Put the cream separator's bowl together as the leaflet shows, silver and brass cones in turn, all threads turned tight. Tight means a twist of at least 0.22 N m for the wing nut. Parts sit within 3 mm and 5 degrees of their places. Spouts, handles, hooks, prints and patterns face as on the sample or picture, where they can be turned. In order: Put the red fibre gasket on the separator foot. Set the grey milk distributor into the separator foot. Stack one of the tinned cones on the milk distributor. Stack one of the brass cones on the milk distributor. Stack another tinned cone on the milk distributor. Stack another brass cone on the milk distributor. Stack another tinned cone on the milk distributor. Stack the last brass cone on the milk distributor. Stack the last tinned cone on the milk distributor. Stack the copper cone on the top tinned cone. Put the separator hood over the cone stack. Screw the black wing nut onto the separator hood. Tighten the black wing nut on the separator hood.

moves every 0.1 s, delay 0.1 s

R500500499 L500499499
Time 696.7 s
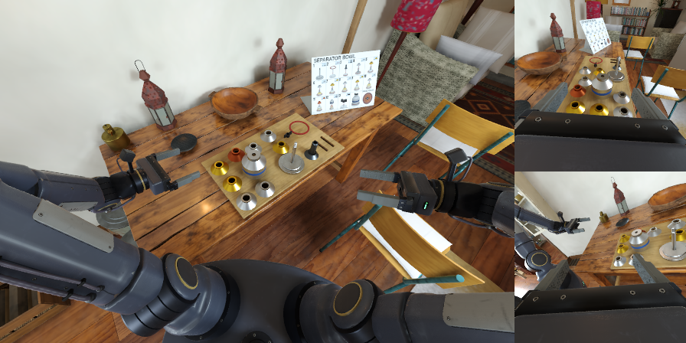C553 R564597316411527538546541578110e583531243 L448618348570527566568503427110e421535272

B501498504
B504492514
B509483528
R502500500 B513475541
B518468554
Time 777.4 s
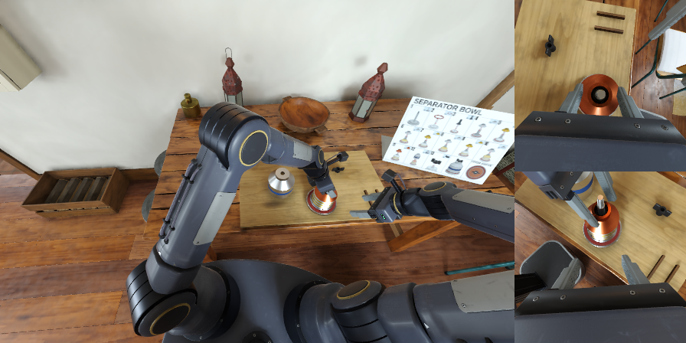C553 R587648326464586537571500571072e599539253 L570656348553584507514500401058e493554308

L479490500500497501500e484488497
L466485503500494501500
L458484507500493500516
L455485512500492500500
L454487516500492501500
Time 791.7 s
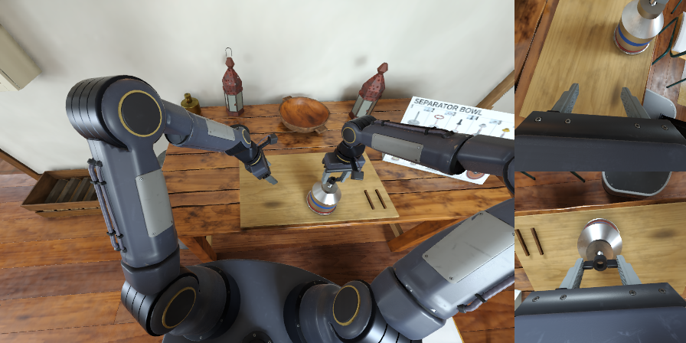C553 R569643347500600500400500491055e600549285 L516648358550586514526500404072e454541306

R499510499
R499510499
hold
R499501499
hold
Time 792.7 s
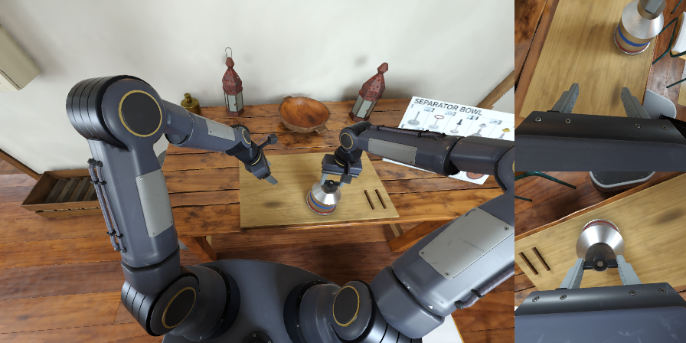C553 R569648347500600500403500525055e599550287 L516648358550586514526500404072e454541306

R500500499500550500500
R500500499500545500517
R500500499500529500500
Re501501502
hold
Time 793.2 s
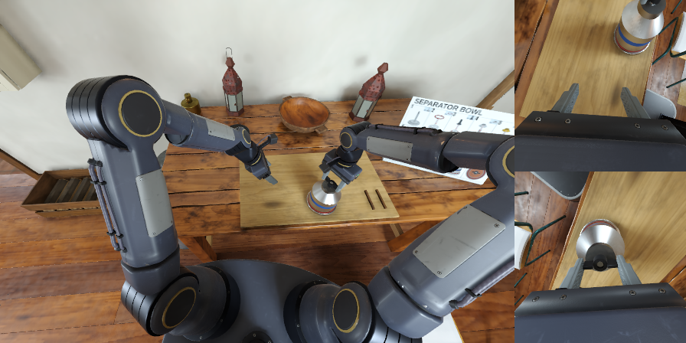C553 R569648347500600500442500582055e594547286 L516648358550586514526500404072e454541306

hold
hold
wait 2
R493499493
R488498486
R494498481
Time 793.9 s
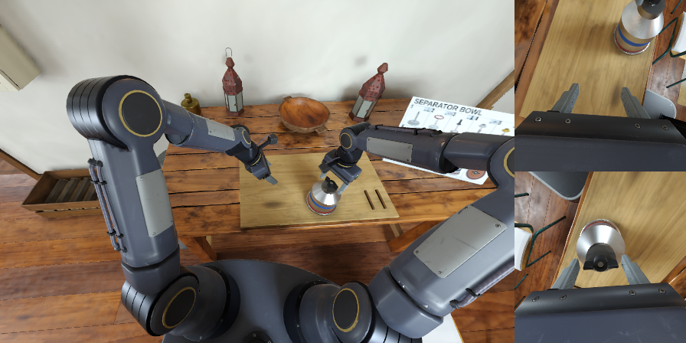C553 R568649346500600500442500582072e594547286 L516648358550586514526500404072e454541306

R505498483
R514499497
R519500512500498500500
R524500515500495500500
R528500508500491500500
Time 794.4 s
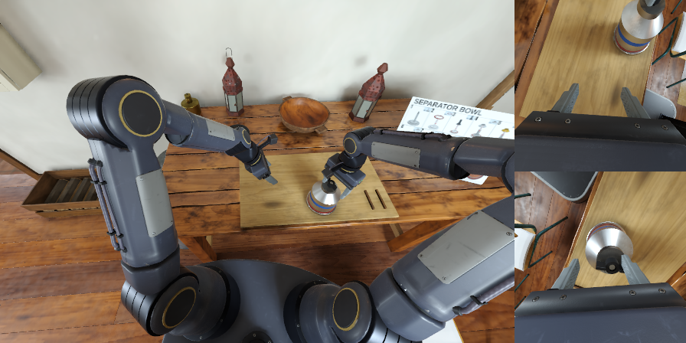C553 R571648343500600500441500581072e595545283 L516648358550586514526500404072e454541307

R527499497500489500500
R521500487500489499500
R511499480501490499500
R501499476500489500500
R490499478500489500500
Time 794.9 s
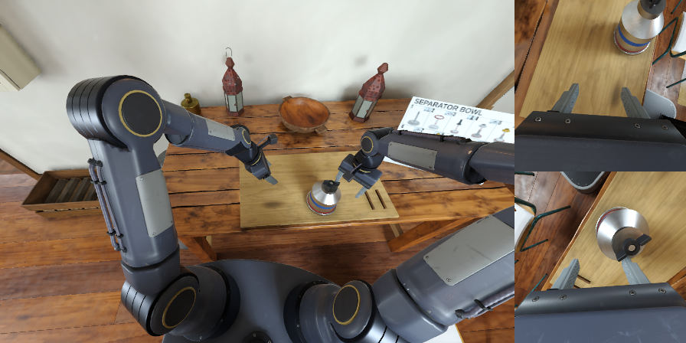C553 R582648341500600500428500569073e599545278 L516648358550586514526500404072e454541306

R482500484500489500500
R477500494500489500500
R477500503499489500500e501506511
R482500515500489500500
R489499523500489500500
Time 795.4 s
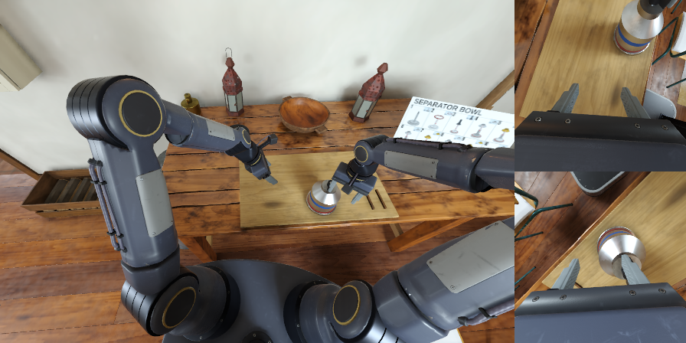C553 R575648336500600500416500554072e598544277 L516648358550586514526500404072e454541307

R499499529500488500500
R508499529500488500500
R517500524501489500500
R523500516501490500500
R525500504501490500500
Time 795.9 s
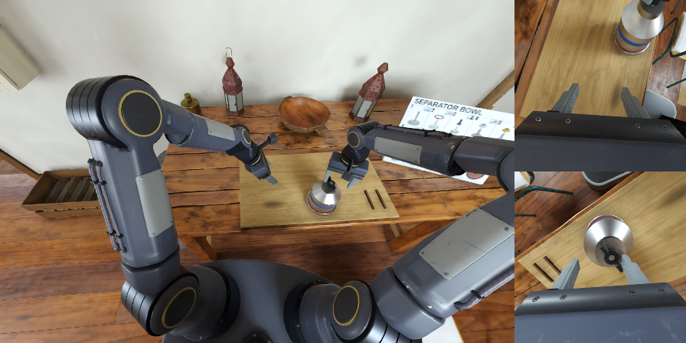C553 R575648349500600500406500535072e600550286 L516648358550586514526500404072e454541306

R523499494500489500500
R516499484500489500500
R507500477500490500500
R496500475500489499500
R488500478500489499500
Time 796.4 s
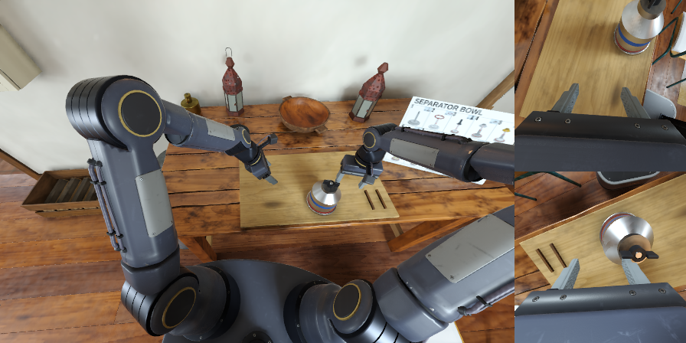C553 R585649346499600500401499517073e603550280 L516648358550586514526500404072e454541306

R480499488500489500500
R477499498500489500500e500503507
R477500511500489500500
R480500520500489500500
R487499528500489500500
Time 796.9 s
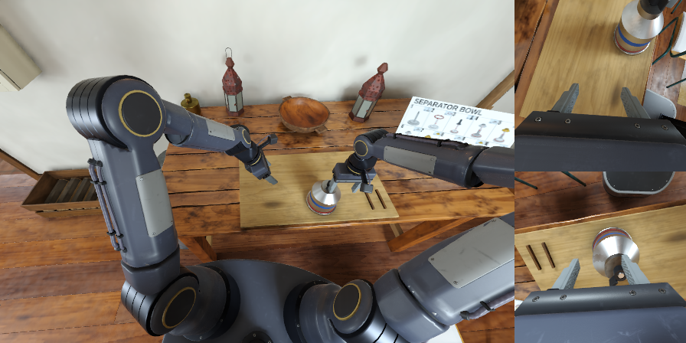C553 R576649342500600500400500498072e602549281 L516648358550586514526500404072e454541307

R496499531500489500500
R507499528500489501500
R515500521500489501500
R521500509501490500500
R523500499501489499500
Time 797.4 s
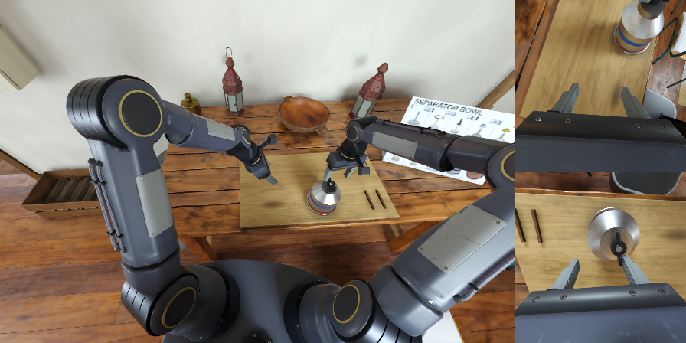C553 R576649355499600499403499477073e603556290 L516648358550586514526500404072e454541306

R520499488501489499500
R513499480500489500500
R504499476500489500500
R494500478500489500500e503495487
R484500484500489500500e501498495
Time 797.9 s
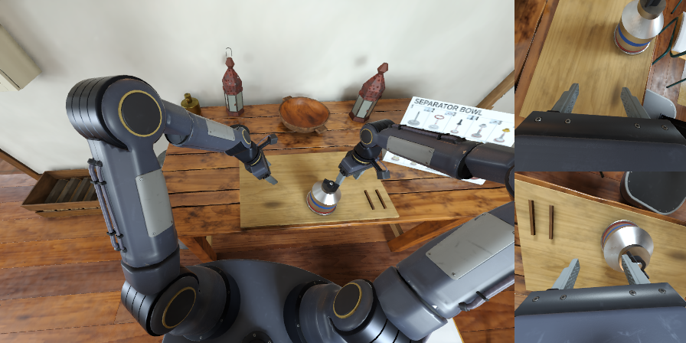C553 R584649350500600500409500459072e606554284 L516648358550586514526500404072e454541306

R477499492500489500500
R472499503499489500500
R473500511499490500500
R482500511500493500500
R492499505
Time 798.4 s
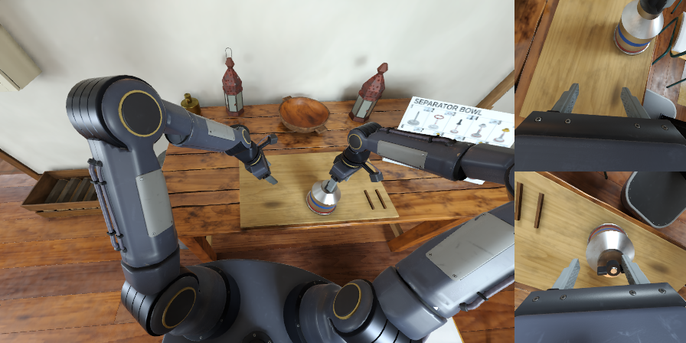C553 R574649348500600500418500442072e605555286 L516648358550586514526500404072e454541307

hold
hold
R496499512500496500500
R493500524500491500500
R498500528500489500500
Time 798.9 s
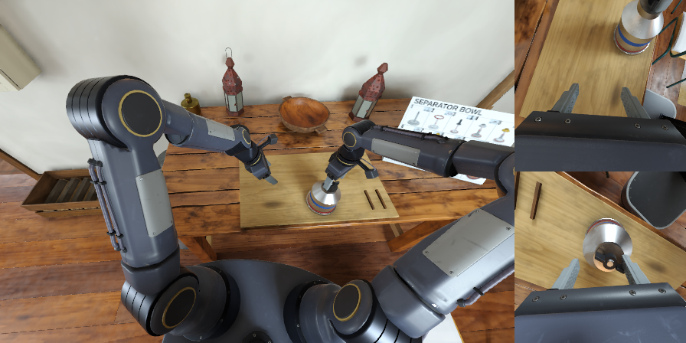C553 R571649351500600500421500438072e604556289 L516648358550586514526500404072e454541307

R508500523500489500500
R518499513501489500500
R523499503501489500500
R523499491501489500500e513502488
R518499483500488500500
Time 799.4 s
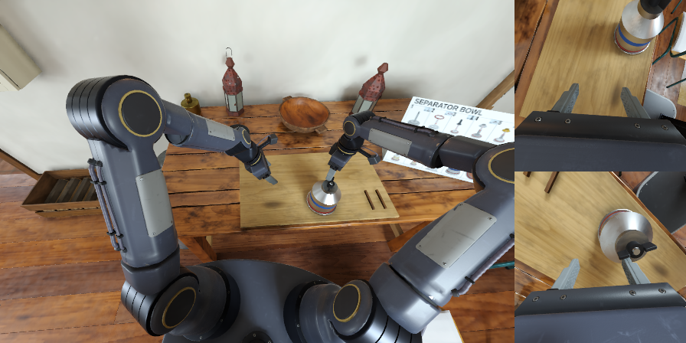C553 R576649361500600500435500424073e606562294 L516648358550586514526500404072e454541306

R507500477500488500500
R496500476500488500500
R483499481500489500500
R476499486499489499500
R478499486
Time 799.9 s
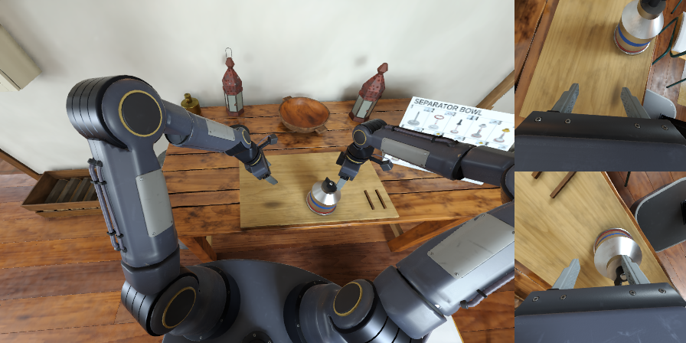C553 R578650352500600500452500412072e609559287 L516648358550586514526500404072e454541306

R486500484500497500500
R487499490
R486499498
R489499502
hold
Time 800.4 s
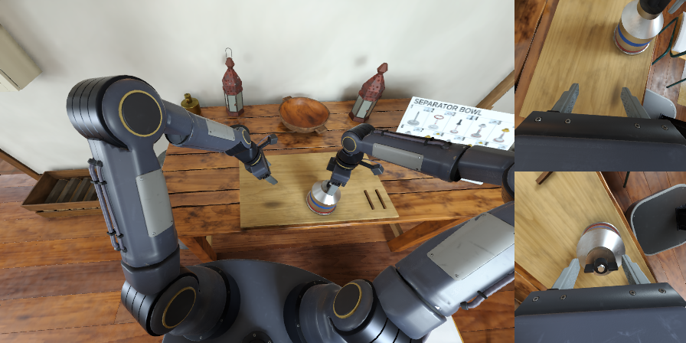C553 R570650347500600500458500409072e607557287 L516648358550586514526500404072e454541307

hold
R500499499500500500471
hold
hold
hold
hold
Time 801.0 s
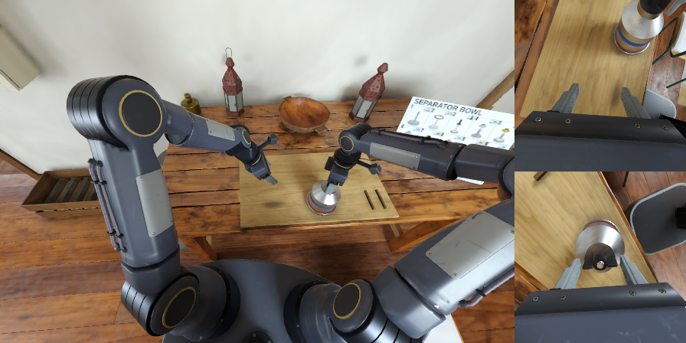C553 R569650347500600500458500409060e607557288 L516648358550586514526500404072e454541307

hold
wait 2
R499501499500508500500
R499502500500518500500e499501502
R499502500500530500500
R499502500500540500500
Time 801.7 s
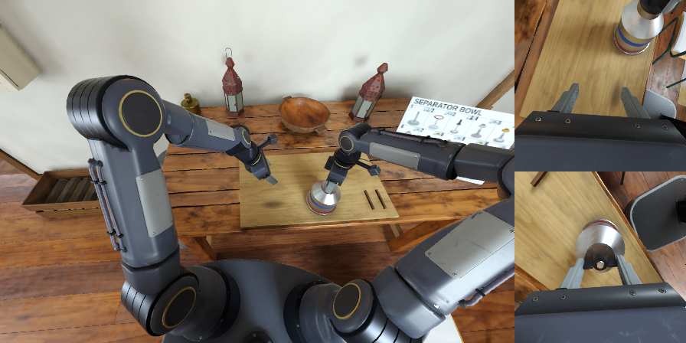C553 R569650347500600500448500415055e606557288 L516648358550586514526500404072e454541307

R499502500500547500500
R499502500500547500500
R499502500500547500500e492494501
R500502500500546500500
R500502500500539500500
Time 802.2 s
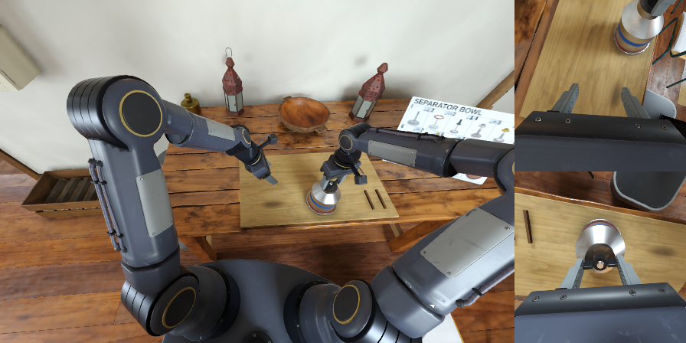C553 R569650347500600500403500475055e601553288 L516648358550586514526500404072e454541307

R500502500500529500500
R500501500500517500500
hold
hold
hold
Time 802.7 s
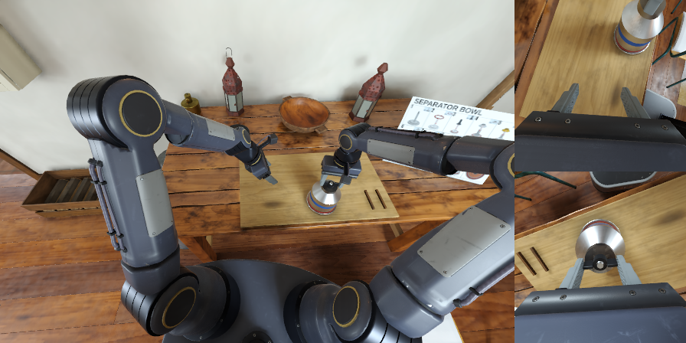C553 R569650347500600500401500516055e599551288 L516648358550586514526500404072e454541307

R499501500501502500517
hold
hold
R500501499500502500500
R500500499
hold
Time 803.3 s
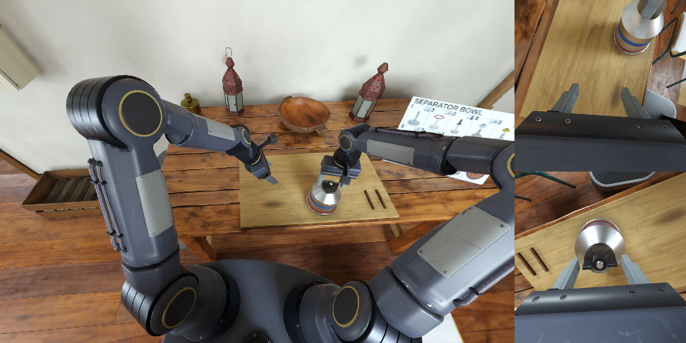C553 R569650347500600500402500517072e599551287 L516648358550586514526500404072e454541306

R499493499502500501500
R499482500504500501500
R501471494507500502500
R505464484510500503500
R509468471511500504500
